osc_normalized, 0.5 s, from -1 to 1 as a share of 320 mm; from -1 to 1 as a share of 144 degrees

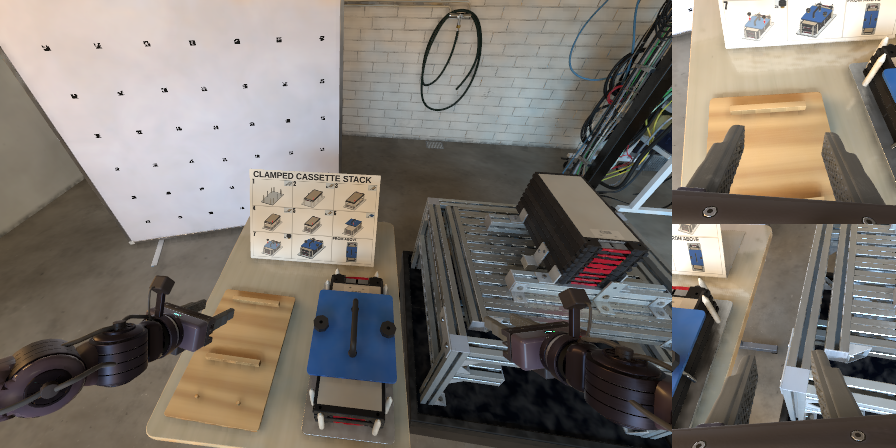R 441 -286 217, 75 16 -65, 21 -98 0, 41. L 446 291 175, 74 -18 -64, -23 -97 0, 60. Base. Camera 136 7 720, 74 6 -67, 8 -100 0

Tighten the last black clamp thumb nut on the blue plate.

[0.000, 0.000, 0.000, 0.000, 0.000, 0.000, 0.25, 0.003, -0.002, 0.002, 0.000, 0.000, 0.000, -0.09, 0.000, 0.000, 0.000]
